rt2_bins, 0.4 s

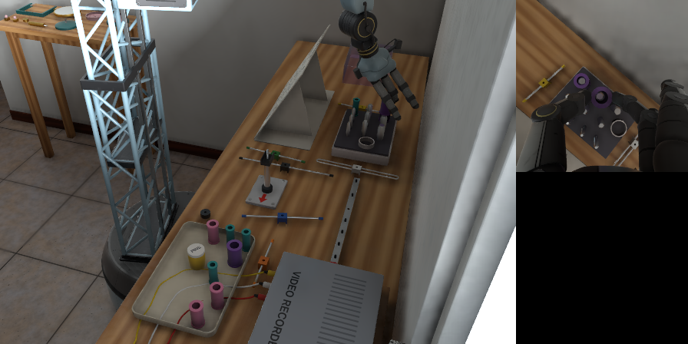R 747 7 172, 44 17 -88, 44 -90 4, 31, tips 0 -29 176, 30 107 171, 0 25 178, -30 100 175. Camera 499 -1423 937, -9 79 -61, 99 11 0

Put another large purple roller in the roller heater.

0 128 128 116 128 128 128 228 128 128 128 128 128 128 128 128 128 128 128 128
